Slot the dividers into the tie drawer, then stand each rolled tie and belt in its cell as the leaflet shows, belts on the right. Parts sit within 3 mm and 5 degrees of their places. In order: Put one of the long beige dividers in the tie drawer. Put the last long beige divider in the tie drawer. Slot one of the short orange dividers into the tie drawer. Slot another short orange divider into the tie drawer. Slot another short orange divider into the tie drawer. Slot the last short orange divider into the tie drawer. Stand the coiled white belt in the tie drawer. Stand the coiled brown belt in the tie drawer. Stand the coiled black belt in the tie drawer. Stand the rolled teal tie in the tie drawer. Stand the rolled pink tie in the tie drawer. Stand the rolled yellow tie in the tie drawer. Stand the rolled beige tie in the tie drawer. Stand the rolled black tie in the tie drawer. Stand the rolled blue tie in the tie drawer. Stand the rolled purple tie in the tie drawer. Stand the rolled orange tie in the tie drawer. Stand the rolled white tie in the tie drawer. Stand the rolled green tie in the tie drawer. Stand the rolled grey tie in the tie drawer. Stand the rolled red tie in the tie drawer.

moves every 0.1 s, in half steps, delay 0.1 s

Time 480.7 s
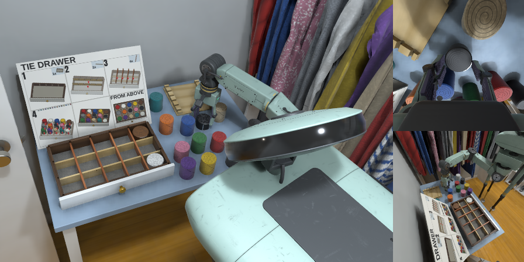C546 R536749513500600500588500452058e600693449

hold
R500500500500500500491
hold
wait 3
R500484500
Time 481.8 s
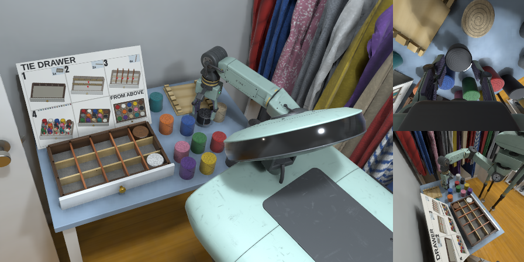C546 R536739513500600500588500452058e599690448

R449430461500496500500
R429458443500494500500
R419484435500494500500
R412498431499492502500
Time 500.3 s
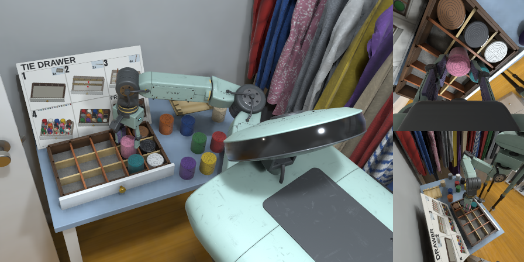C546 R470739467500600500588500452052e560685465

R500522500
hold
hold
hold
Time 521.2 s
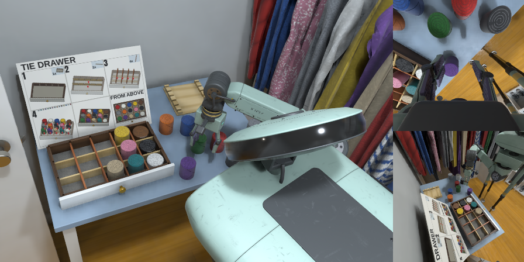C546 R536729462499600500588501452062e617690427

R604502527e534502427
R586506522e523496438
R568512519e513490449
R545524513
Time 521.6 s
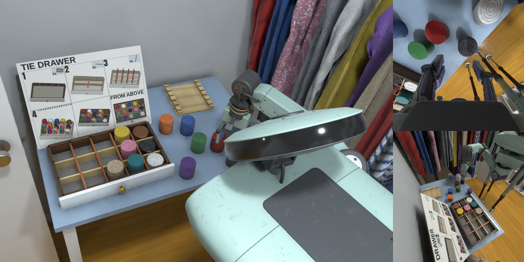C546 R557730467499600500588501453062e625690410

R521536507501500498500
R506540502
R502532501
R500520500
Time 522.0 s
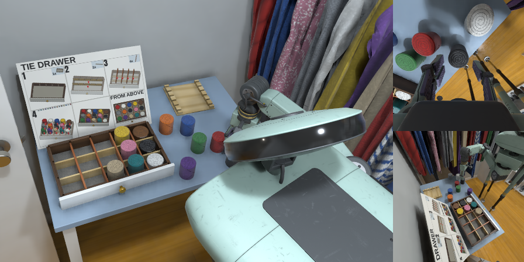C546 R564736469500600500588500453062e627692407

hold
hold
hold
hold
R500510500
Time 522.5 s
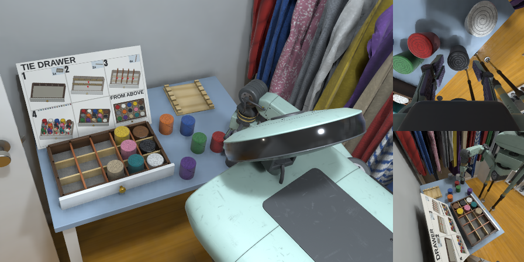C546 R564739469500600500588500453062e627693407

R498520499
R498526499
R500524500
R500516500
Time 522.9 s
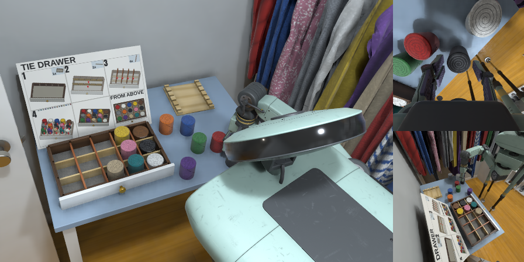C546 R563742469500600500588500452062e627695407

hold
hold
R500500500500500500482
hold
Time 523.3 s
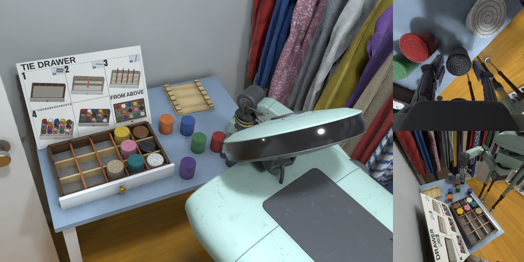C546 R563744469500600500588500453062e628696407

hold
hold
hold
hold
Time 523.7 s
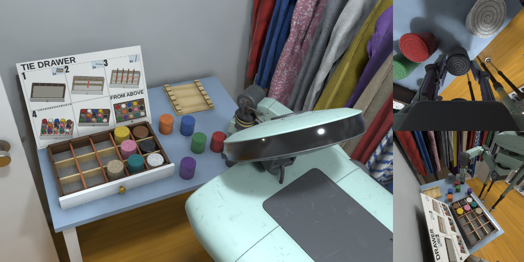C546 R563744469500600500588500453052e628696407

hold
hold
R500486500
R500468500
R500442500
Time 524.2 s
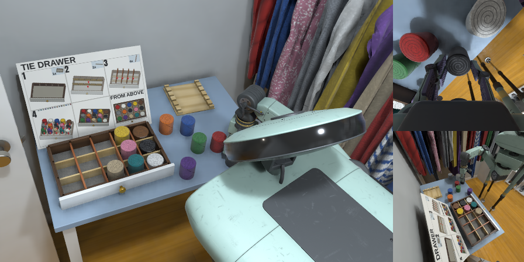C546 R563743469500600500588500453052e628695407

R496422498
R475416498e480448511
R450426496e472444525
R423452493e465454546
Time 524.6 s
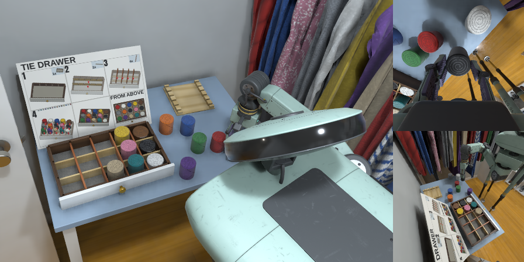C546 R562728469500600500588500452052e625688408

R404480491e464480567
R395496492e459492580
R393500491e454502587
R394500489e447504588
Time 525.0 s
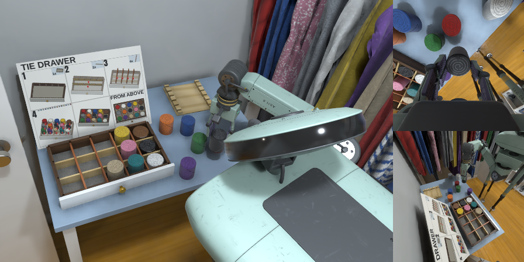C546 R542722467501600500588499453052e617681421

R392500488e438496582
R393500491e429502583
R393500491e424498576
R393502491
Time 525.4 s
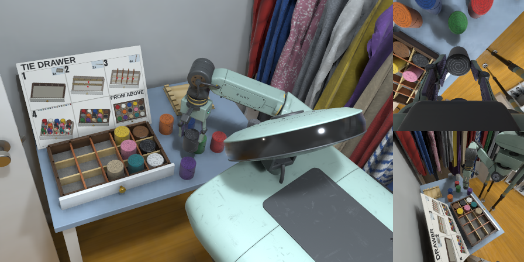C546 R519722465501600500588499453052e603681439

R394500489
R396498490e411500560
R393500491e405508559
R393502491
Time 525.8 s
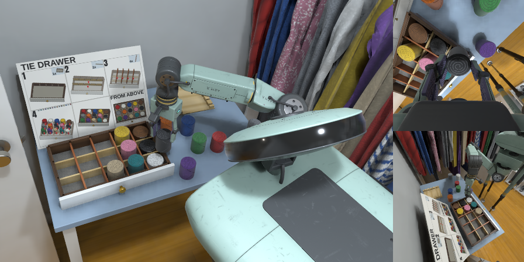C546 R496722463501600500588499452052e584678453

R395500492e398502539
R393500491e394516539
R397502492e399510526
R405506492
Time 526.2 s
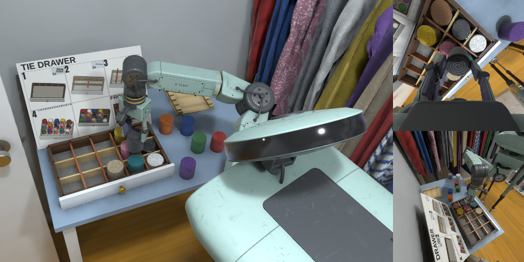C546 R473722461501600500588499452052e561679462

R419510491
R443516495
R470518500
R490510502
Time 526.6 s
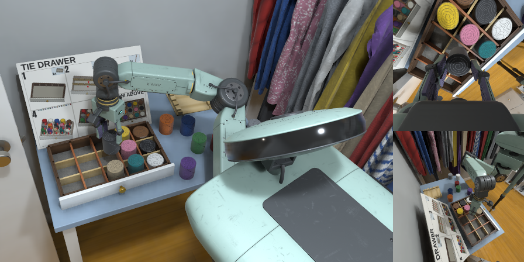C546 R455724458501600500588499453052e544679464

hold
R500500500
hold
R500502500
R501510503
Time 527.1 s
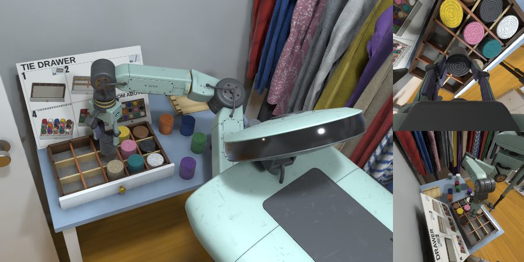C546 R454726459500600500588500453052e543680464

R501522503
R501540503
R500556500
R500560500
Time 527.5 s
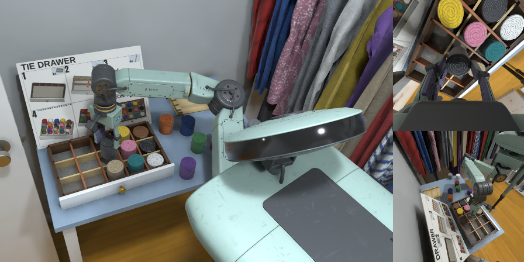C546 R454732459500600500588500452052e543682465

R500552500
R500536500
R500524500
R500510500
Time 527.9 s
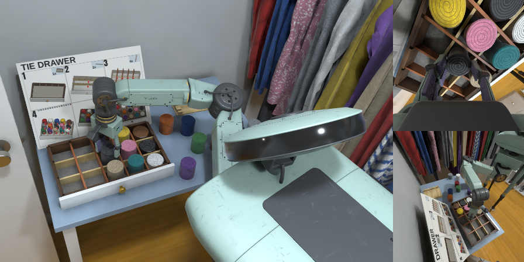C546 R454742459500600500588500453052e544687467

hold
hold
R500500500500500500514
R500500500500500500505
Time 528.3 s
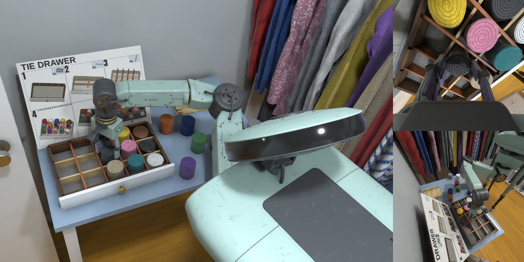C546 R454743459500600500588500453052e544688468

hold
hold
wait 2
R500486500
R502468501
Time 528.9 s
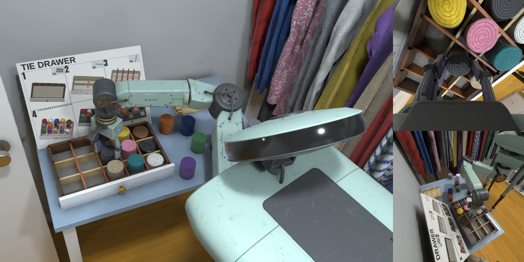C546 R454743459500600500588500453057e544688468

R507444503
R517430512500498500505
R546448531500494500500
R575476552500492500500
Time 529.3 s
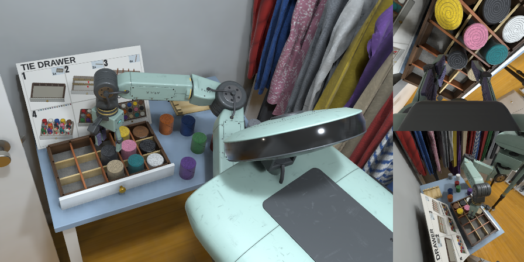C546 R456732460500600500588500453058e545683466

R591496561498490499500
R591500561498490499500
R591500561501490498500
R590500563501490498500
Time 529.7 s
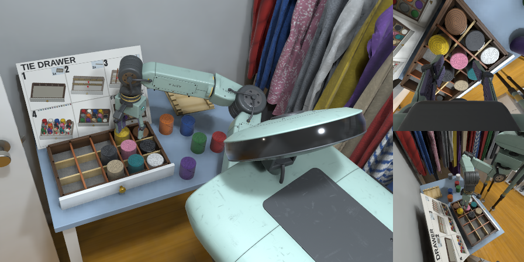C546 R473729472499600500591500459062e562686465

R589500562501490498500
R589502560501490498500
R591500561501490498500
R593500562500490500500e558496471
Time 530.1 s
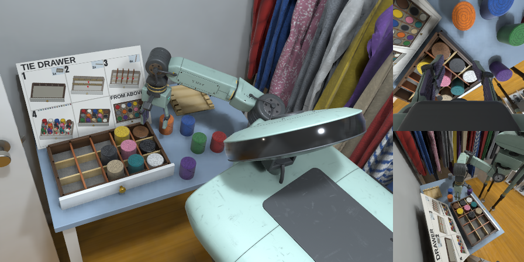C546 R495729487500600500595500467062e581691460

R589502560500490500500e552480466
R586502559501490498500e542492473
R570506550501492498500e531508483
R557512540501494498500
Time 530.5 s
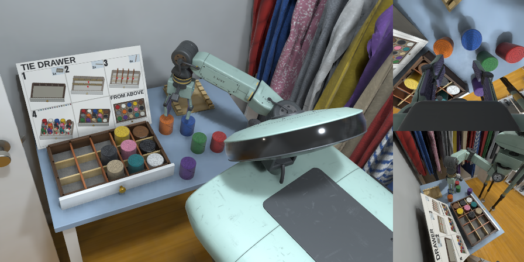C546 R512729498500600500597500474062e589689455

R535524524
R517536512
R507540505
R502534501500498500500
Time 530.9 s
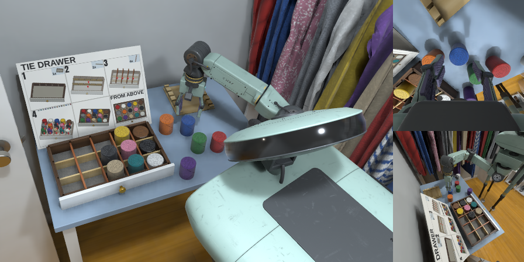C546 R521734505500600500597500476062e593693454

R500518500
hold
hold
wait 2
R498512499
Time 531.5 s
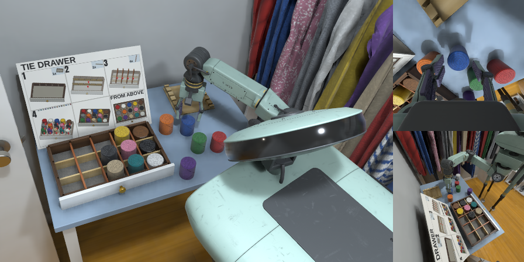C546 R521739505500600500597500477062e594695454

R498522499500502500500
R500528500
R500524500
R501516498
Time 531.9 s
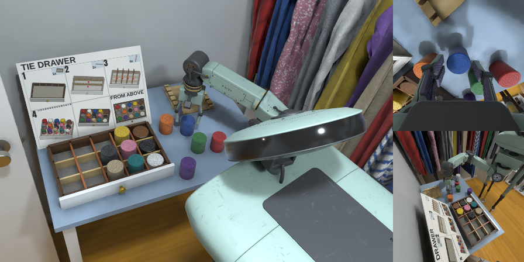C546 R521743505500600500597500476062e594697454

hold
R500500500
R500500500500500500482
R500500500
hold
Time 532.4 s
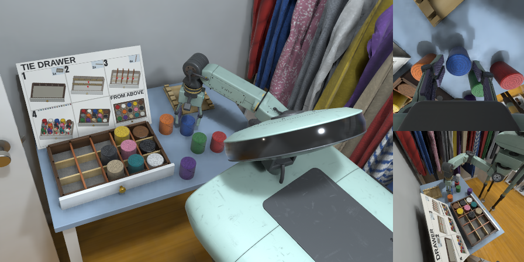C546 R521745504500600500597500477062e595698454

hold
hold
hold
hold
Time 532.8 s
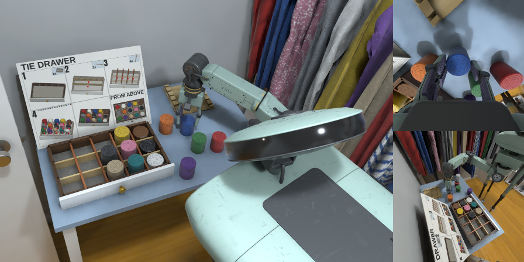C546 R521745504500600500597500477052e595698454

hold
R500486500
R500466500
R500436500
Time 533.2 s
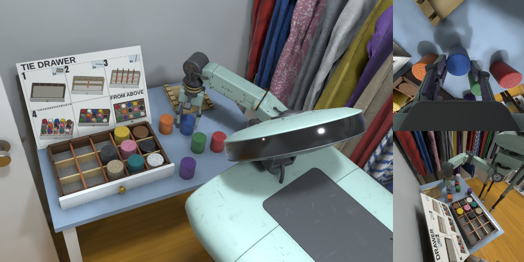C546 R521743504500600500597500477052e595698454

R494412498
R470412489
R442430477
R417458466
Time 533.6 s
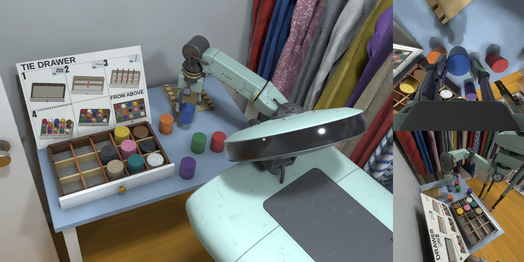C546 R517726503500600500597500477052e591690454

R404484461
R396496459
R394500458
R398500458
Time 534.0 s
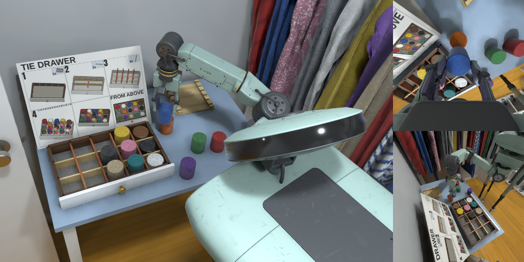C546 R496722495501600500597499477052e578684459

R396500457
R396500459
R397500460
R396500457
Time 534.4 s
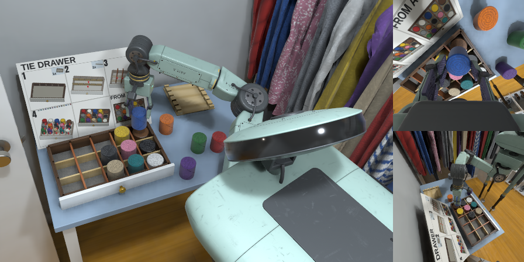C546 R474722486501600500597499476052e561682464

R396502457e414488502
R404506461
R418508467
R442516477
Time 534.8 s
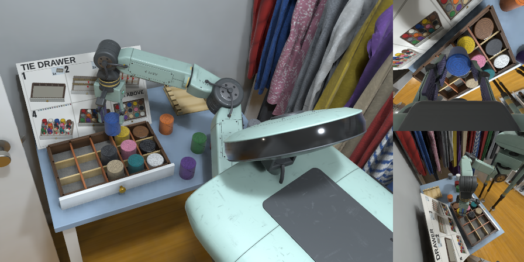C546 R453723477501600500597499477052e542680465

R468520488
R488512497
hold
hold
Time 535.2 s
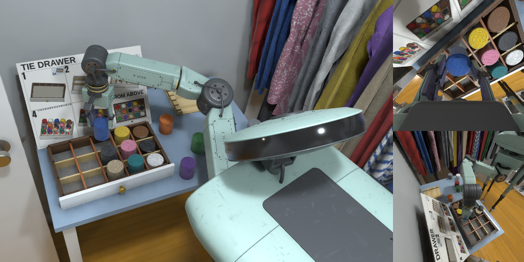C546 R446726475500600500597500477052e534681465

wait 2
R502510501
R502524501
R500542500
R500556500
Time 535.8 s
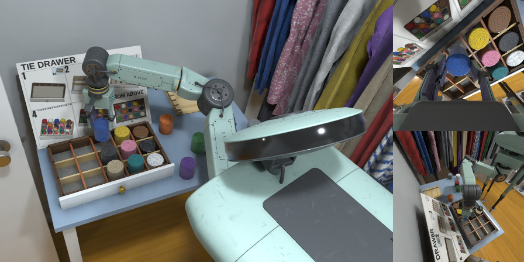C546 R447728475500600500597500477052e535682465

R500560500
R500554500
R501538498
R500520500
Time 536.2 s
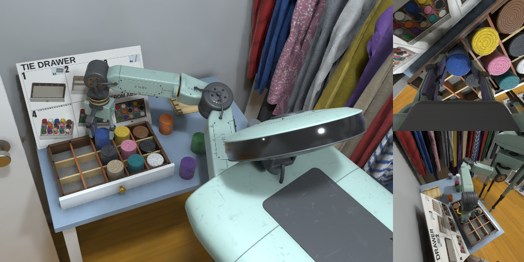C546 R447740475500600500597499477052e536688467

R500508500
hold
hold
hold
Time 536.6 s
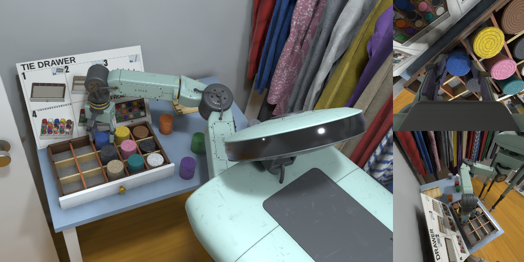C546 R447743475500600500597500477052e536689468

R500500500500500500515
R500500500500500500505
hold
hold
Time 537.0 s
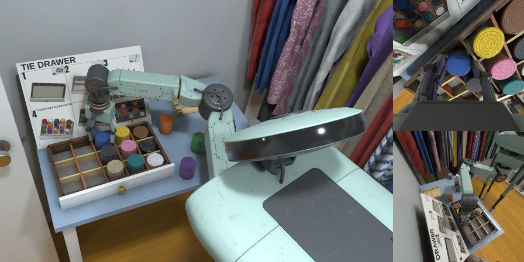C546 R447743475500600500597500477057e536689468

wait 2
R500486500
R500470500
R505444498
R515430496502502501505
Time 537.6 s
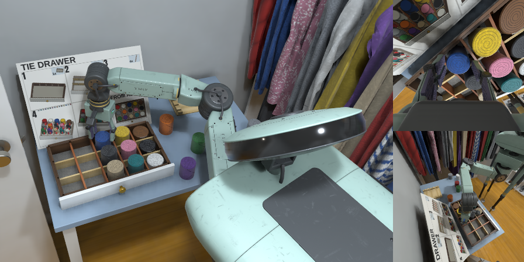C546 R447740475500600500597500477057e536688467

R549444487500508500500
R585474476500516500500
R604492471500518500500
R607498470498518499500
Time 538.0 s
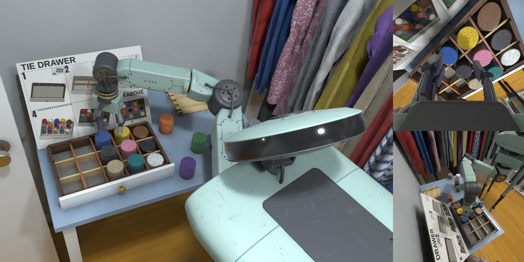C546 R456729472500600501596500471062e546682465

R604502471498520499500
R604502471498520499500
R602500470498518499500e596492463
R604502471499518497500
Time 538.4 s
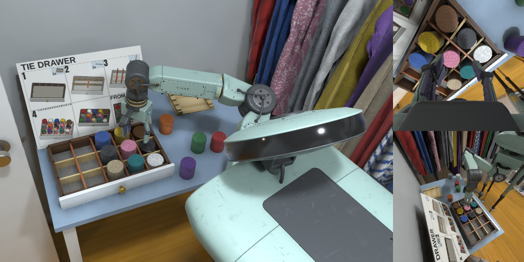C546 R479729465499600501591501458062e569681461

R605502469499520497500
R602502470496520498500
R604502471496518498500
R599504473498518499500
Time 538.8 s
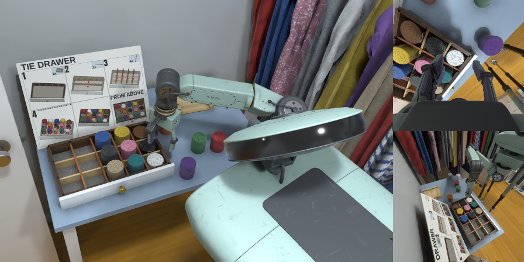C546 R501729459499600501584501445062e590681450

R583506475499516497500
R565512480499512497500
R540526489
R519540495498502499500
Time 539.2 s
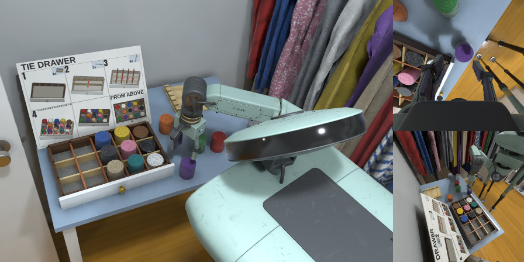C546 R519730454500600501577501436062e607685438

R507542499498502499500
R503532499
R500518500
hold
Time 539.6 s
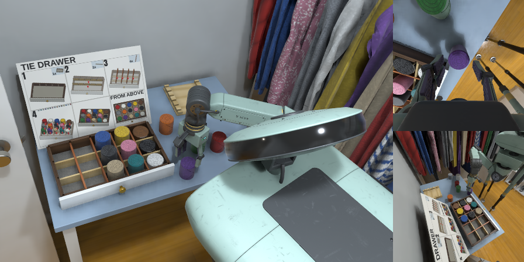C546 R521738453500600500576500435062e610690438

hold
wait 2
R500510500
R500522500e503502497
R500526500
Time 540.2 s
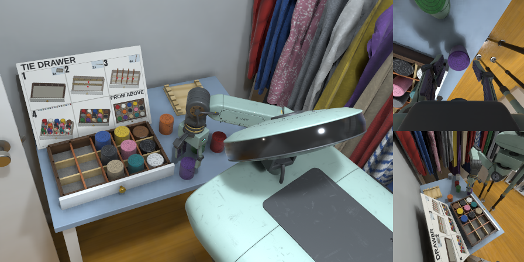C546 R521740453500600500576500435062e610690438

R500524500
R500514500
hold
R501500498
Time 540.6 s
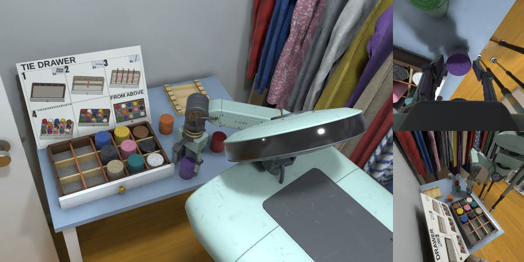C546 R521744453500600500576500435062e610691438

R501500498500500500482
hold
hold
hold
